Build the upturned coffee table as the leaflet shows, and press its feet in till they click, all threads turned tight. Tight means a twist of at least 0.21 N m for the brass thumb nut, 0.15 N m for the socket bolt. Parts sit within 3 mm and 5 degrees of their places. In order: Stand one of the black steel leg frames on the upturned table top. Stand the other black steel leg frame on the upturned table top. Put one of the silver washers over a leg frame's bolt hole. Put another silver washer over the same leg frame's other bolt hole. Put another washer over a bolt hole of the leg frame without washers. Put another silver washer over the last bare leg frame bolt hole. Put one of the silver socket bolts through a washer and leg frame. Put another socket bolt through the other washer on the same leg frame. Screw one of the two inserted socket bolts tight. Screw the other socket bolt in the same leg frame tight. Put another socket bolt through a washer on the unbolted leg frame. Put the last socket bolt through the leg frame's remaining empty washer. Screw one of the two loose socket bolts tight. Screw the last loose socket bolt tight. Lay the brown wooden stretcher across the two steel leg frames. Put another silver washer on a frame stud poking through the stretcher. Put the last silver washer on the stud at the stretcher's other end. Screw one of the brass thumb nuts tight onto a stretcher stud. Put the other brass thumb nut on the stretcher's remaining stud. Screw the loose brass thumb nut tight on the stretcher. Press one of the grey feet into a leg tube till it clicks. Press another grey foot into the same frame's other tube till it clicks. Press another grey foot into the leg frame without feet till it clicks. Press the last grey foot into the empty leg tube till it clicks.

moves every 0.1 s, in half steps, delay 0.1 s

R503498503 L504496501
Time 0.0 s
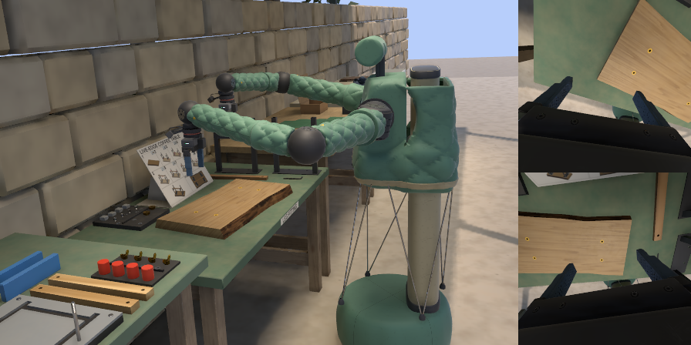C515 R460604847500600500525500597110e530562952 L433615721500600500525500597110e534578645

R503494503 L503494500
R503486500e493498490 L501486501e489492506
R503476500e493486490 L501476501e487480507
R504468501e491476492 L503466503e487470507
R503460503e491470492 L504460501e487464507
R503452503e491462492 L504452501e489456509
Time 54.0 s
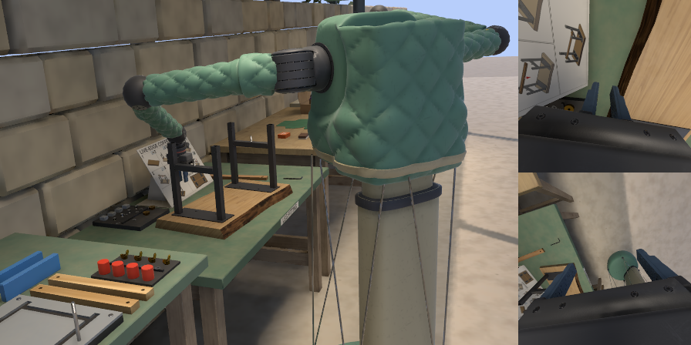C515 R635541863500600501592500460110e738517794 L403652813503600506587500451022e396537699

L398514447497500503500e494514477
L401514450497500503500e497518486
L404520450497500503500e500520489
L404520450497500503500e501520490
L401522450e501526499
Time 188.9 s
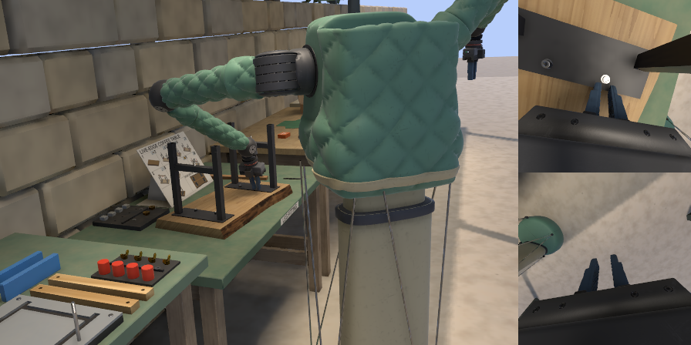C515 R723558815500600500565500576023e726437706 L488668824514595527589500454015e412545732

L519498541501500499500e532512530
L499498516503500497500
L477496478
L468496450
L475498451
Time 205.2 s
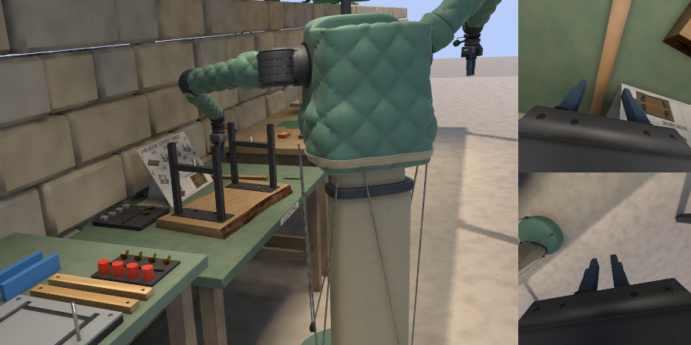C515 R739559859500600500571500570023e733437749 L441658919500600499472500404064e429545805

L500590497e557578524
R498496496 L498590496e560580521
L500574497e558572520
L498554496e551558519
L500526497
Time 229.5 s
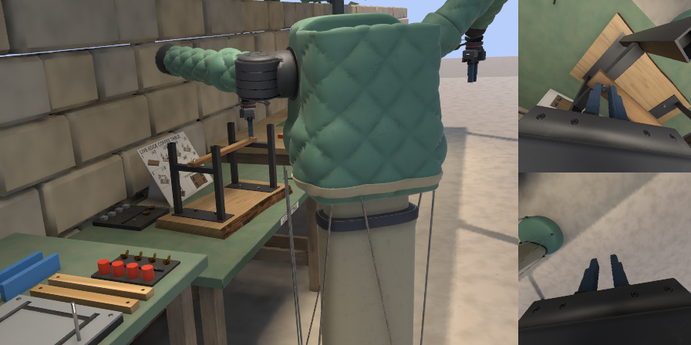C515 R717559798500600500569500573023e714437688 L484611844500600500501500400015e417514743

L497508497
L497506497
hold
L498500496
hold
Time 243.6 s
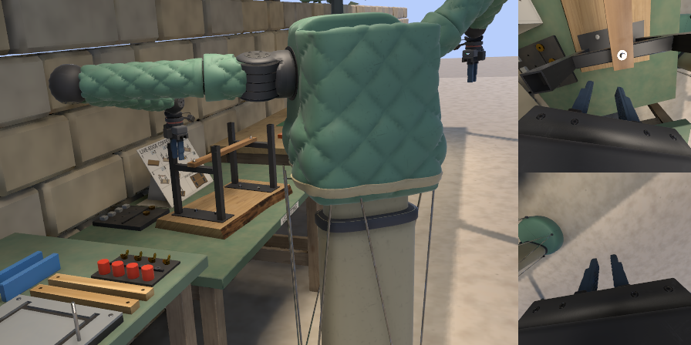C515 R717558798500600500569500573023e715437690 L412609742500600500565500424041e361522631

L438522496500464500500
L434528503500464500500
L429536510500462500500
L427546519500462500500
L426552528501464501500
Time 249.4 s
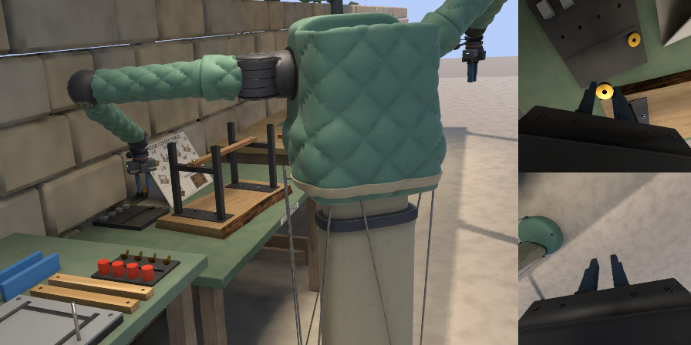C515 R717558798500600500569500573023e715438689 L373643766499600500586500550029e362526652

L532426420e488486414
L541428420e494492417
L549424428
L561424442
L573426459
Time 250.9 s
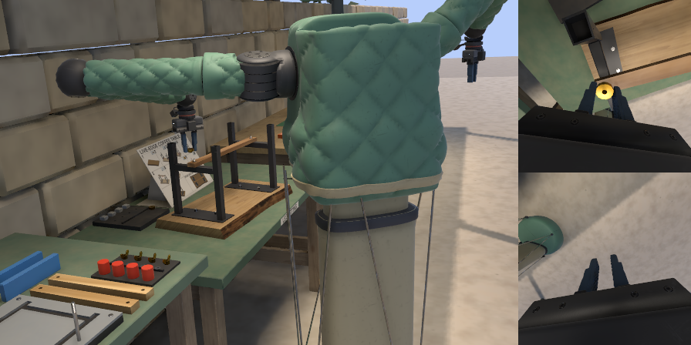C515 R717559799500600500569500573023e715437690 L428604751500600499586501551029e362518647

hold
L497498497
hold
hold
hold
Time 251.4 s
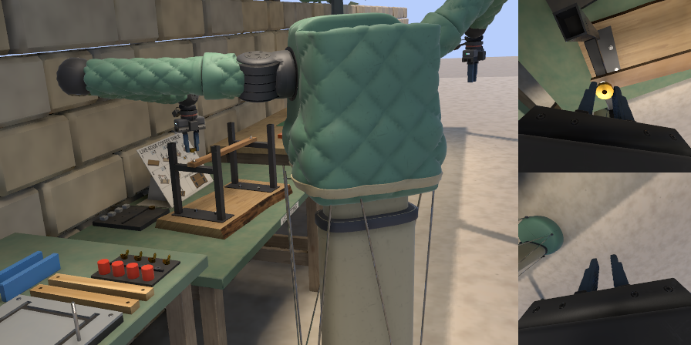C515 R717558798500600500569500573023e715438689 L428604751500600500586500550029e362518648

L499500499
hold
hold
hold
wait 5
L504510487
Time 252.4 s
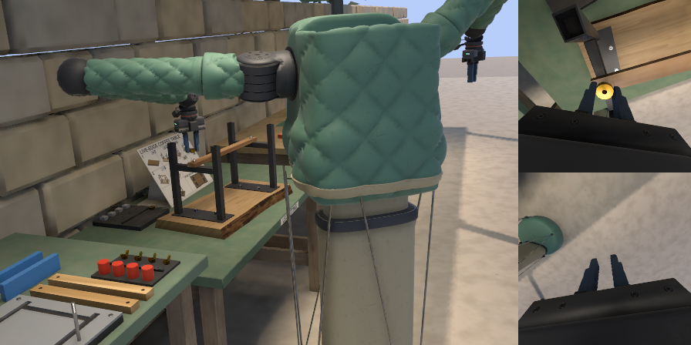C515 R717558799500600500569500573023e715438689 L428604751500600500586500551029e362518648

L509520479
L508522483
L503516491
L500510497
L499506499
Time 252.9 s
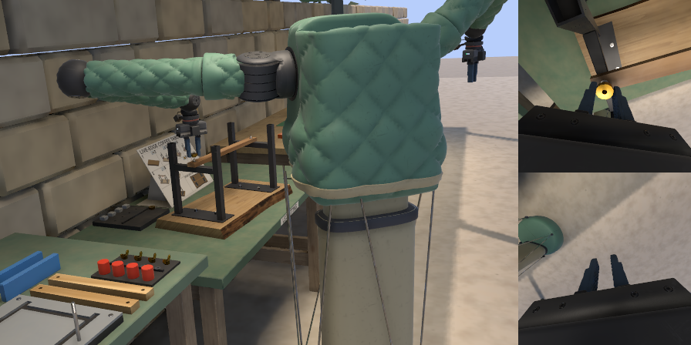C515 R717558798500600500569500573023e715438689 L429609748500600500586500551029e362519647

L499504499
L500506497
L500504497
L500504497
hold
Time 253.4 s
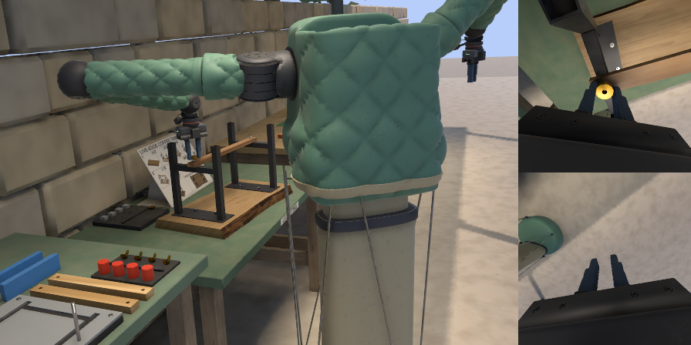C515 R717559798500600500569500573023e715438689 L429611748500600500586500550029e362520648

hold
hold
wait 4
L501498496500500500510
L501498496500500500503
L494500503
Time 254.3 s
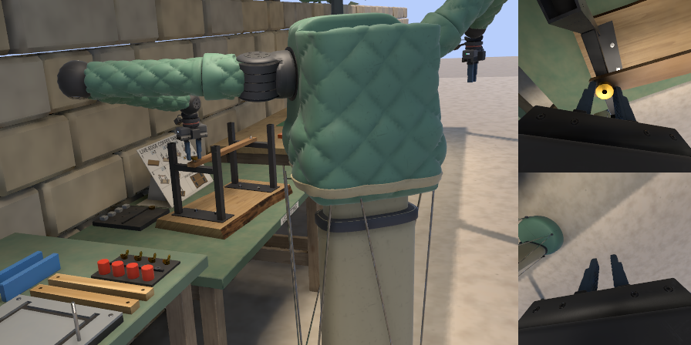C515 R717558798500600500569500573023e715438689 L430611748500600500586501551039e362520648

L481504515
L487506502
L508504469
L520502456e498502487
L521500473e502496510
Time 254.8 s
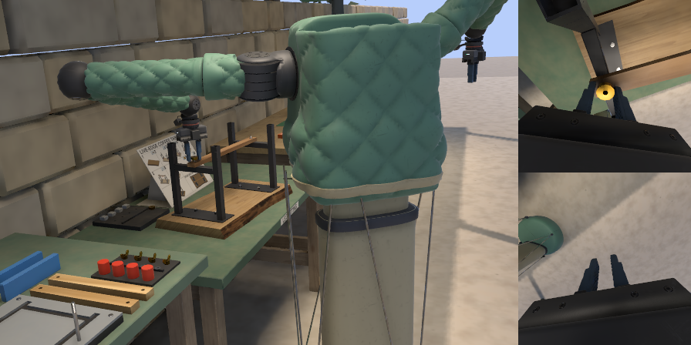C515 R717559799500600500569500573023e715437689 L430612746500600500586500550032e361521646

L507498510e504492534
L485498544e505494547
L473498546e504494534
L476498522e502496513
L493498485
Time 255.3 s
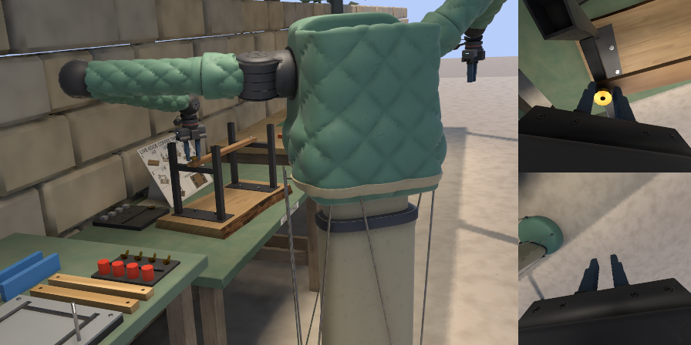C515 R716559799500600500569500573023e715438690 L427612752500600499586501551032e362519650

L515496450
L526496447
L522496471
L506498511
L485500547
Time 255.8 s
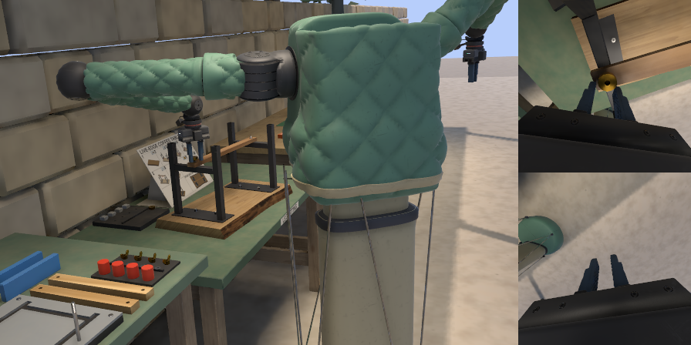C515 R717558798500600500569500573023e715437689 L432612745499600500586501551032e362520647

L471502550
L475500523e502494513
L493500485e497498486
L516496449e495500470
L527494446
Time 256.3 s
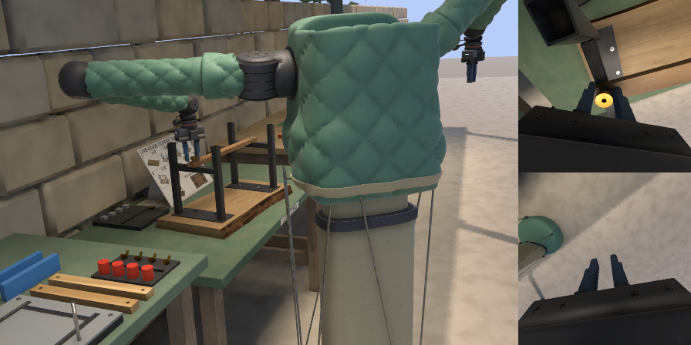C515 R717559799500600500569500573023e715437689 L429613748500600500586500551032e362520647

L523494470
L506498511
L483502547
L471502550
L475500523501500499500
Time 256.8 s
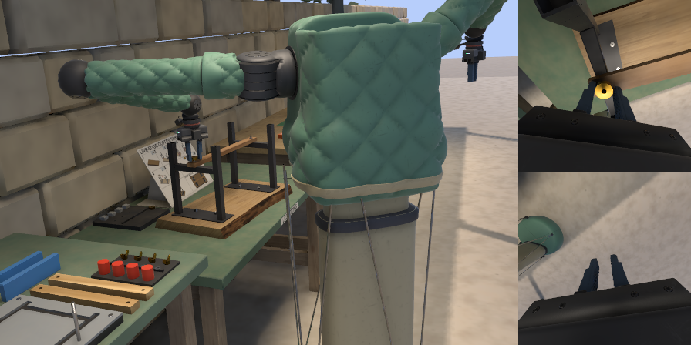C515 R716558799500600500569500573023e715437690 L428612751500600499586501551032e362519651

L491498483
L514496447
L529494444
L523496470
L504498510e505492535
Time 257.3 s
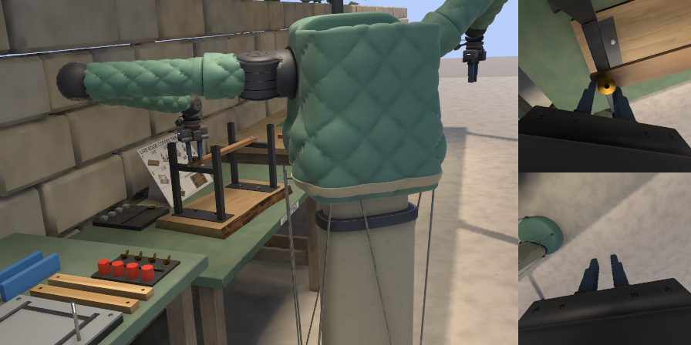C515 R717558798500600500569500573023e715437689 L432612744500600500586500551032e361521645

L483502547e505486549
L471500550
L475500523
L491498483
L514494447
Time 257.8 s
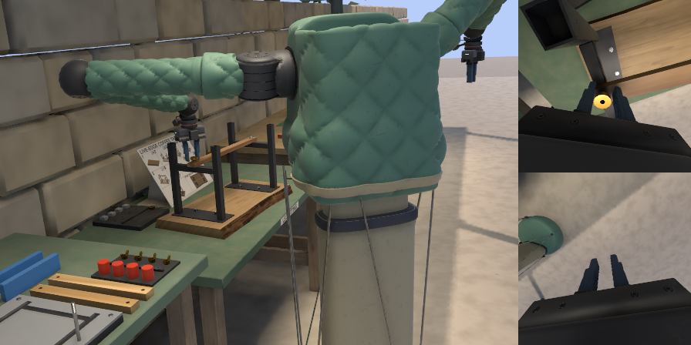C515 R716559799500600500569500573023e715437690 L427613751500600500586500551033e362520649

L527494446
L523494470
L506496511
L485500547e505488549
L471502550
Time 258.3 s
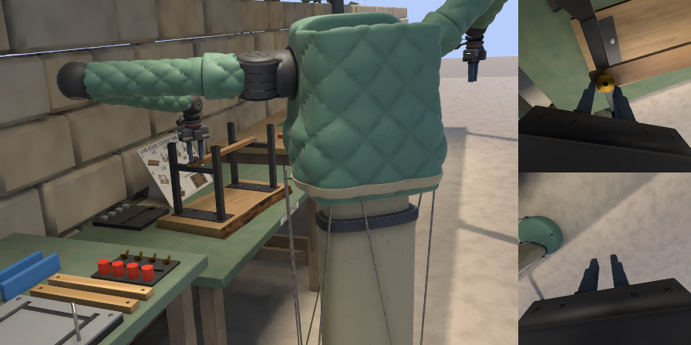C515 R717558798500600500569500573023e715437690 L430612748500600500586500551033e362520649

L476500525
L493498482
L514494447
L527494446
L523496470
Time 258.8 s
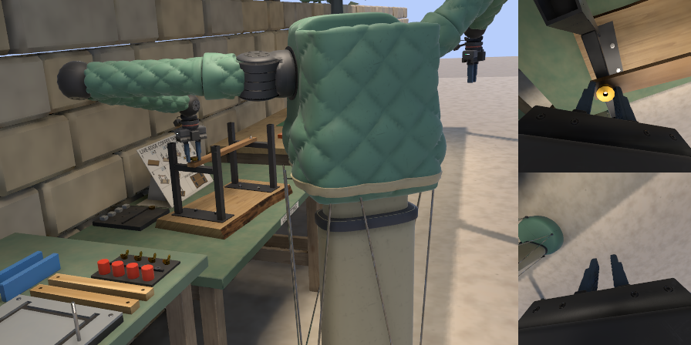C515 R717559799500600500569500573023e715437689 L430612747500600500586500551032e362520647

L506498511
L485500547e505488549
L473500549
L474500525
L493498485
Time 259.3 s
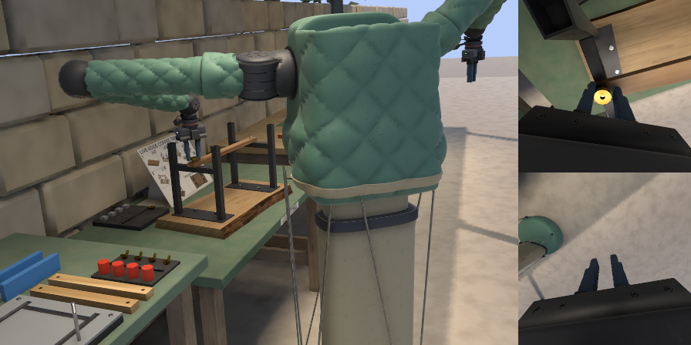C515 R716558799500600500569500573023e715437690 L428612752500600500586500551032e362519651

L514494447
L527494446
L523496470
L506498511
L483502547e507490551
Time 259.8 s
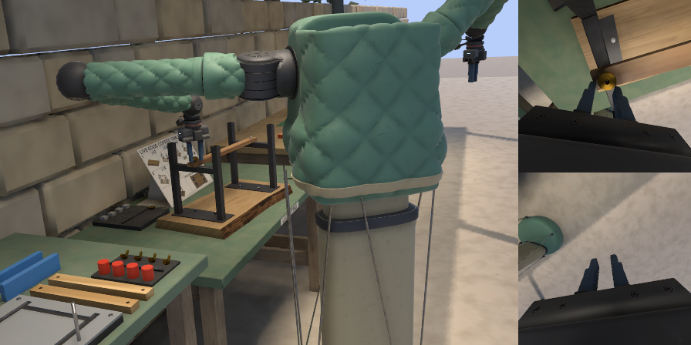C515 R717558798500600500569500573023e715437689 L432612745500600500586500551032e362520647

L471502550e505488541
L475500523
L491498483
L514494447
L527494443
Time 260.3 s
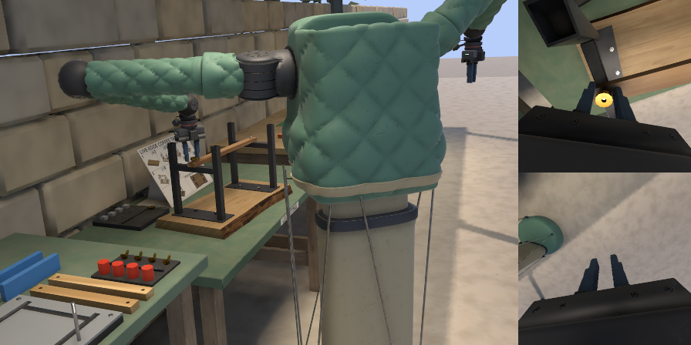C515 R717559799500600500569500573023e715437689 L429613749500600500586500551032e362520647

L525494468
L506498511
L484500548
L477502544
L494500506
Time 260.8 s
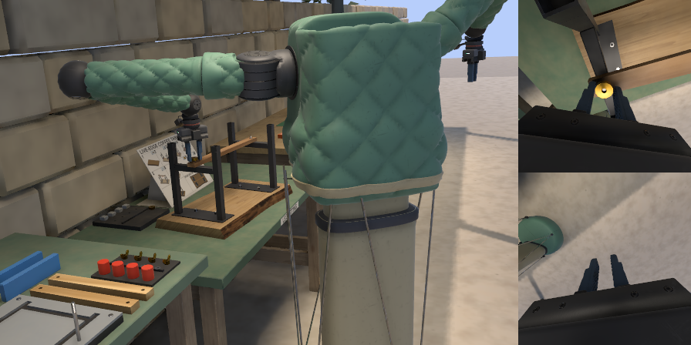C515 R716558798500600500569500573023e715437690 L429612750500600500586500551032e362520649

L504498479e500498492
L505496477e501496499
hold
hold
hold
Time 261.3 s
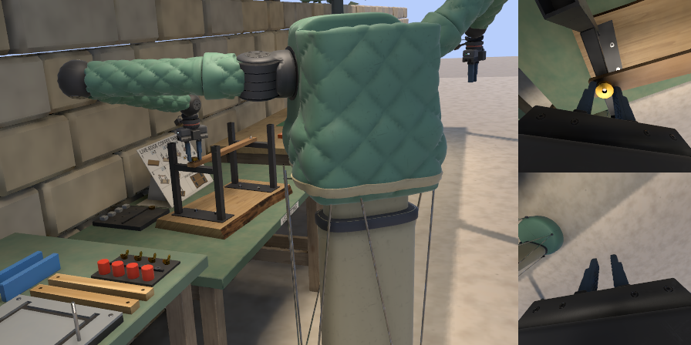C515 R717558798500600500569500573023e715437689 L430612748500600500586500551032e362520648

hold
L497500500
L497500500
hold
hold
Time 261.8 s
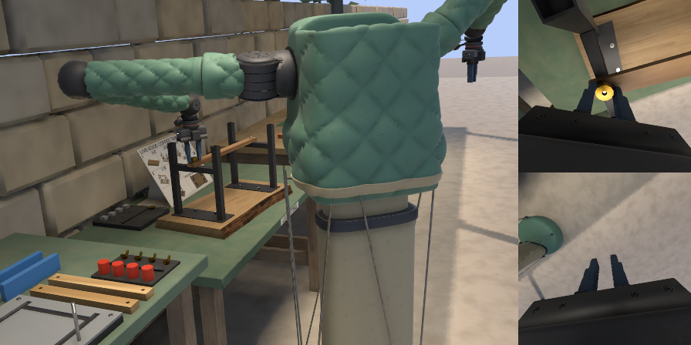C515 R717559799500600500569500573023e715437690 L429613749500600500586500551032e362520648

hold
hold
L487498510
L479498516
L495498487
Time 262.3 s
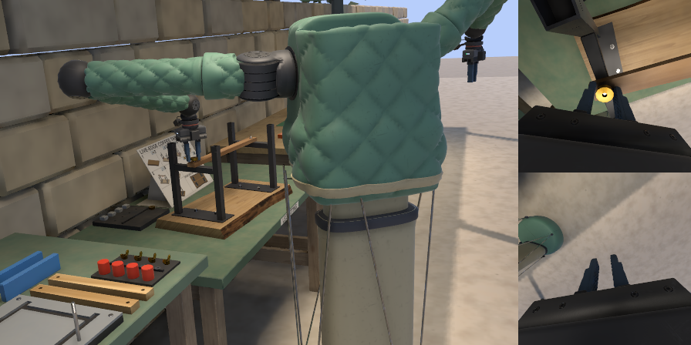C515 R717558798500600500569500573023e715437690 L428612750500600500586500551032e362520649

L517498456
L523498458
L517498486
L496498527
L477500553e507490551
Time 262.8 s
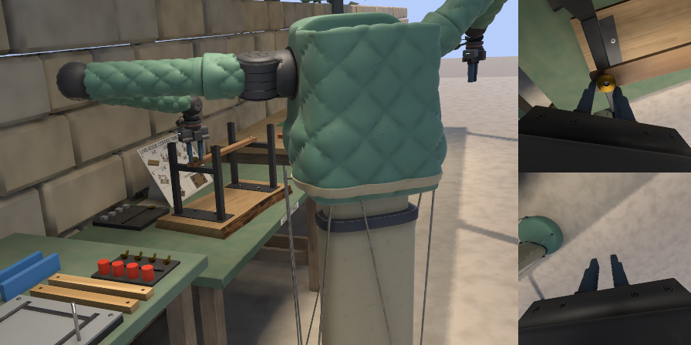C515 R717558798500600500569500573023e715437689 L432612746500600500586500551032e361521646

L473500540e505492532
L482498505e501500501
L502496466e498506479
L521494443e497504472
L526494453
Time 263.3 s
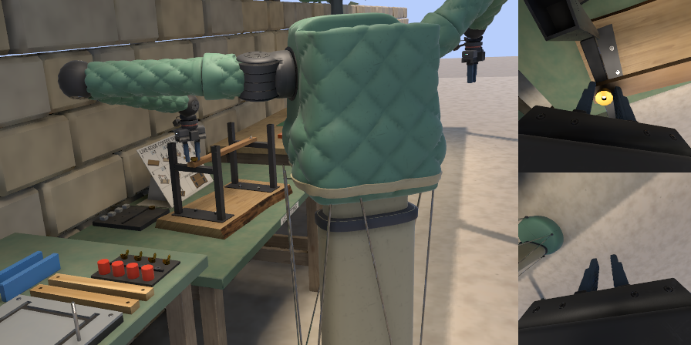C515 R717559799500600500569500573023e715437689 L430613747500600500586500551033e362520646

L518496487
L495500528
L476502554
L471500542
L480498506
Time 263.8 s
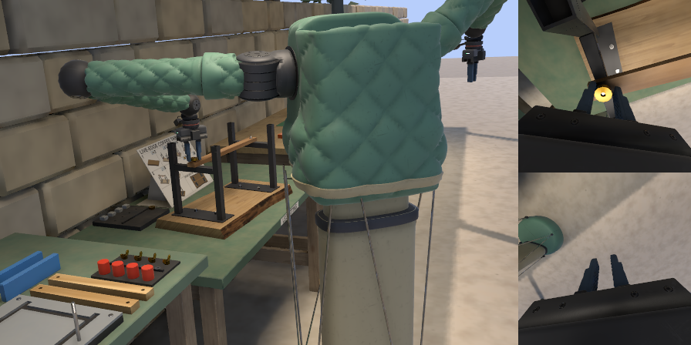C515 R716558799500600500569500573023e715437690 L427612752500600500586500551032e362520651

L502498463
L523496442
L527494454
L517496486e503492523
L494500530
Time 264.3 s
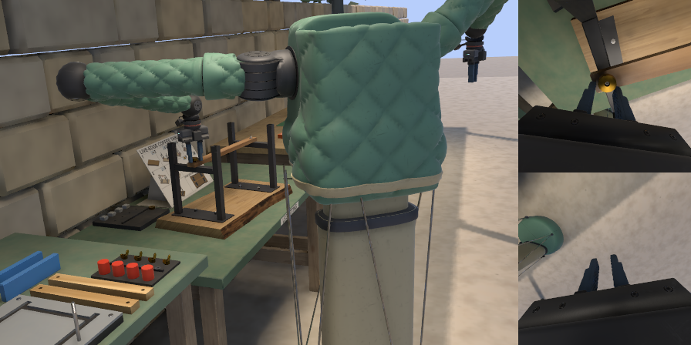C515 R717558798500600500569500573023e715437689 L431612745500600500586500551032e361521645

L476502554
L471500539
L480498506
L503496465
L523494442
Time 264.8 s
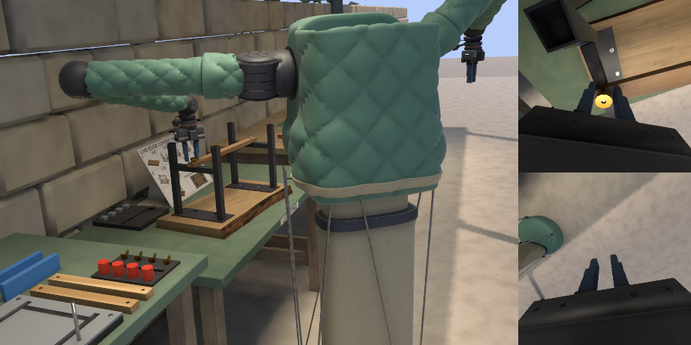C515 R717559799500600500569500573023e715437690 L427613751500600500586500551033e362520648

L529496450
L518498484
L496500527e505486547
L477502550
L481500532
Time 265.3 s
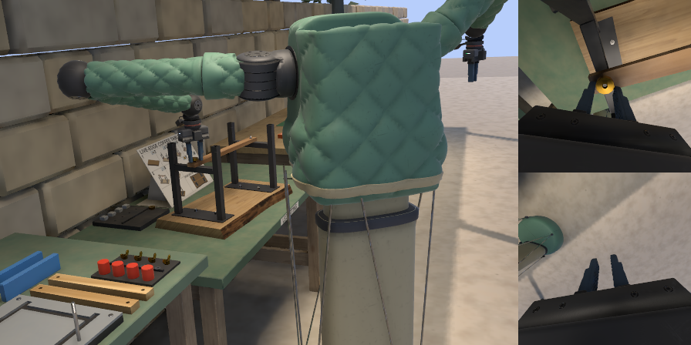C515 R717558798500600500569500573023e715437690 L429612749500600500586500551032e362519650

L497500494
L504496479
hold
hold
L500498497
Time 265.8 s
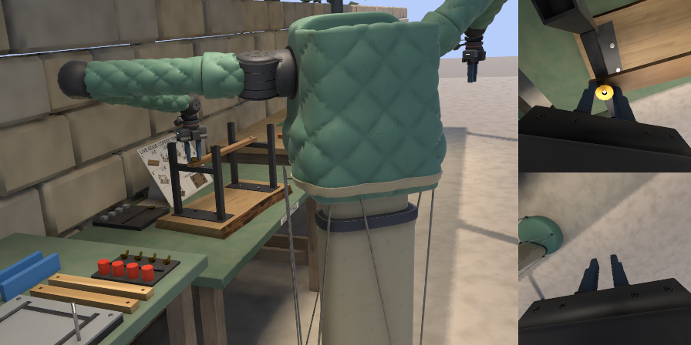C515 R717558798500600500569500573023e715437689 L429612748500600500586500551032e362520648

hold
hold
L499500499500500500469
hold
L498496496
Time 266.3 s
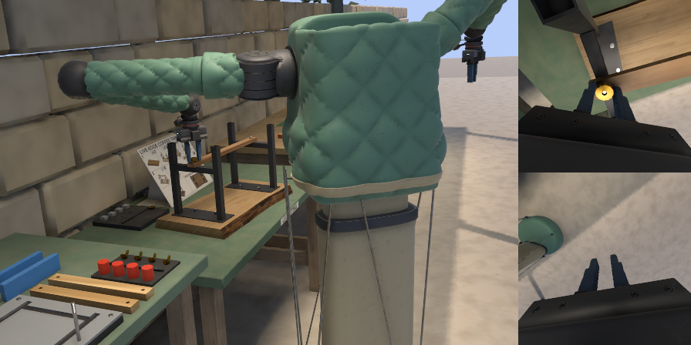C515 R717559799500600500569500573023e715437690 L429613749500600500586500551030e362520648

hold
hold
hold
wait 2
L500496497500542500500
L498496496500584500500
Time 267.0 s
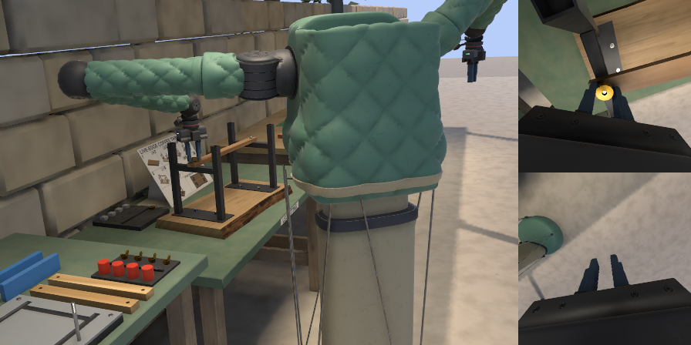C515 R717558799500600500569500573023e715437690 L429613749500600500591500542029e362520648

L498496496500604500500e503492514
L497496497500604500500
L499496499500606500500
L499498499500604500500
L497498497500606500500e502492513
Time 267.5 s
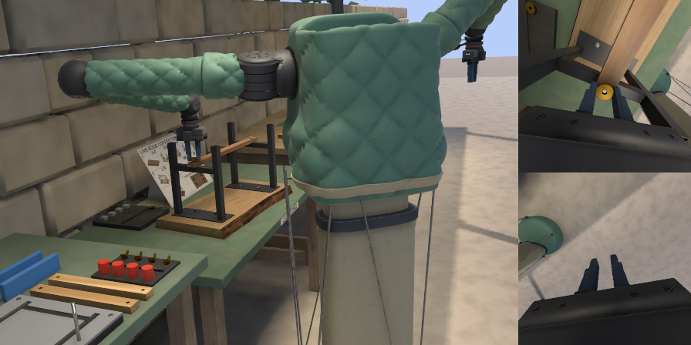C515 R717558799500600500569500573023e715437690 L429612748500600500588500453029e362519648

L497498497500600500500
L499498499501564501500
L499498499501526501500
hold
hold
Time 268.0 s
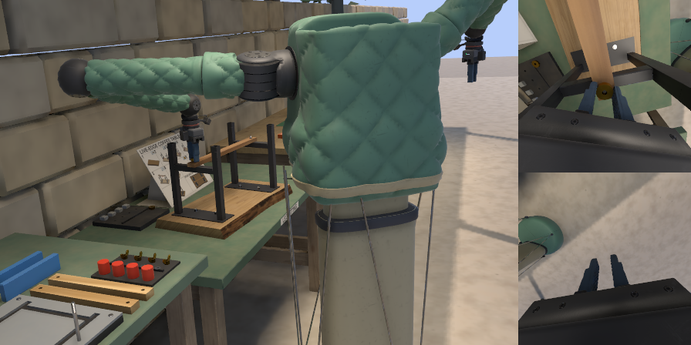C515 R717559798500600500569500573023e715437690 L429612748500600500557500418028e362519649

L497498497500544500500
L497498497500588500500e500492508
L499498499500606500500
L500498500500602500500
L499498499501566499500
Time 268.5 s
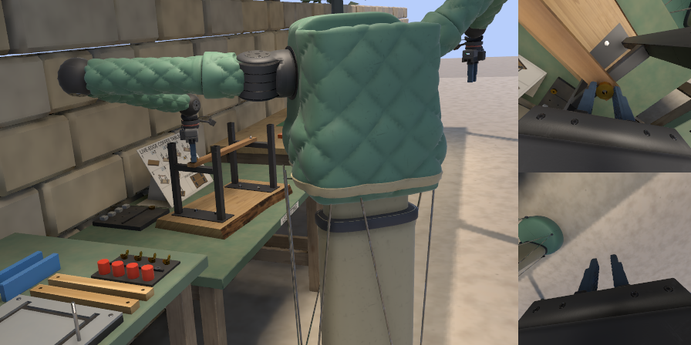C515 R717558798500600500569500573023e715437690 L429612748500600500494500400030e362518649

L499498499501528499500
hold
hold
L499498499500500500512
hold
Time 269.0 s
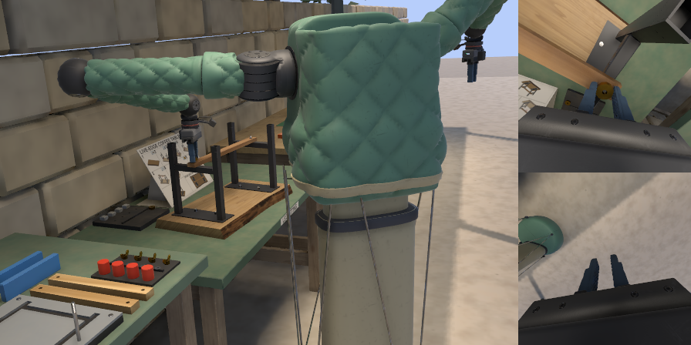C515 R717558798500600500569500573023e715437690 L429612748500600500481500402034e362518649

hold
hold
L498494496
L498480496
L497466500
L492460517501506501500e503482517
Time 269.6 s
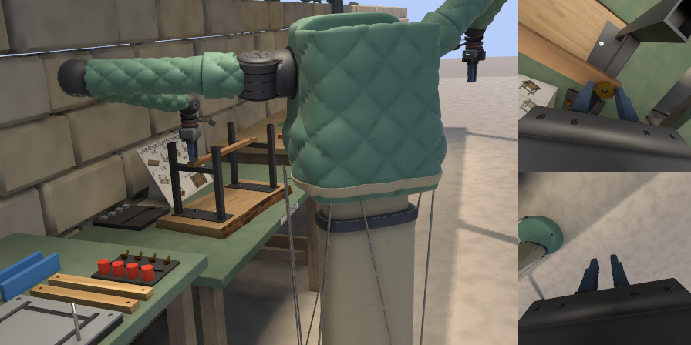C515 R717558798500600500569500573023e715437690 L429610748500600500481500402040e362518647

L485462539500514500500e506478537
L476472568500522500500e510478559
L472486590500524500500e514482577
L472506598500520500500e519486590
L472526595500514500500
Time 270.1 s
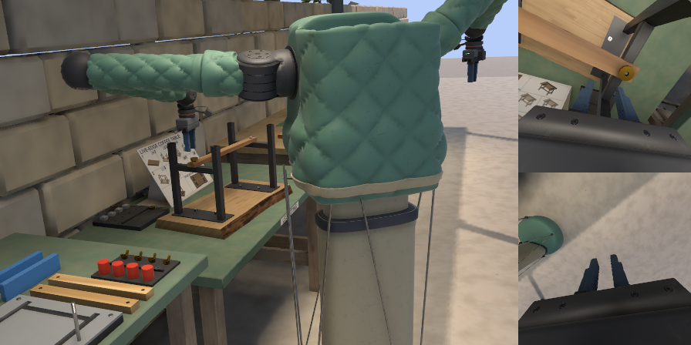C515 R717559799500600500569500573023e715438690 L424604765500600500466500406040e364513661

L462540583501510499500
L449550568503508500500
L432556557501506501500e515516553
L423558545501504501500e514518546
L417556534501504501500e511522535
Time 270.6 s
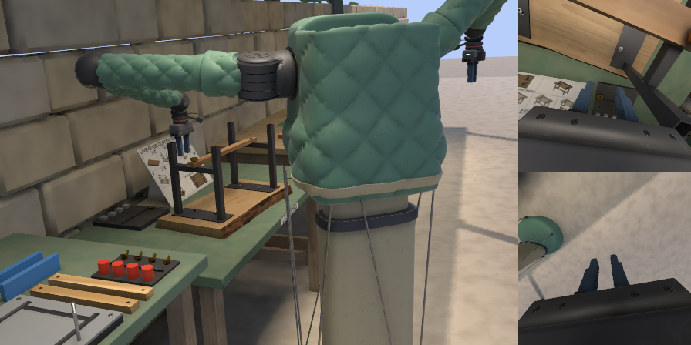C515 R717559798500600500569500573023e715437689 L411616785500600499458499409040e368516675

L413556530503506500500
L413558524501506501500
L416560522501506501500
L420568517e512530537
L423574514500504500500
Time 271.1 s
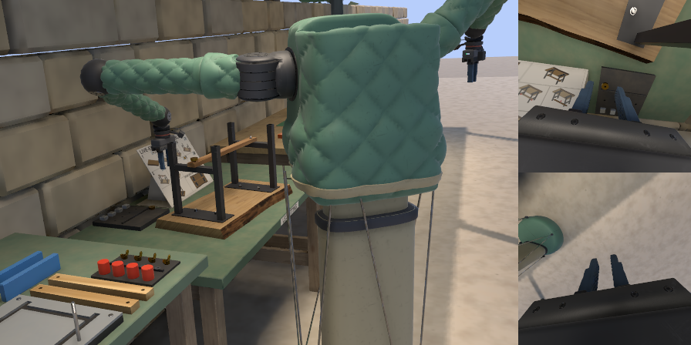C515 R717558798500600500569500573023e715438689 L391630792500600500454500411040e369522679

L434578511501504501500
L442588508501504501500
L455594507e522556543
L468596502e525556546
L482582499501502501500e524548542
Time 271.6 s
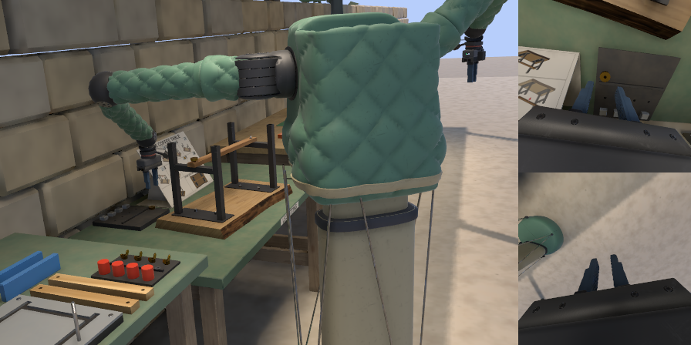C515 R717558798500600500569500573023e715437689 L374653796500600500451500413040e372533687

L492562500e522538535
L497532497
hold
L500496497
hold
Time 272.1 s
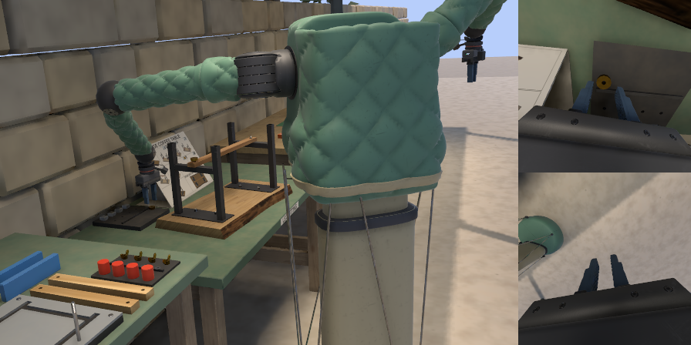C515 R717559798500600500569500573023e715437689 L371667796500600500450500413040e375539691

hold
hold
hold
L501496499
hold
hold
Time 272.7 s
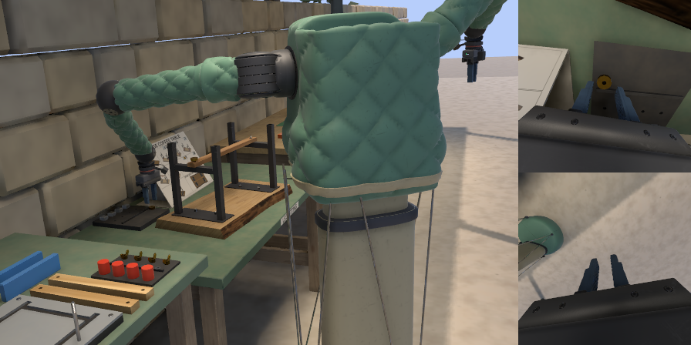C515 R717559799500600500569500573023e715437689 L372667796500600500450500413040e375539691

hold
L501512499
L503528500
L501534499
L500530497
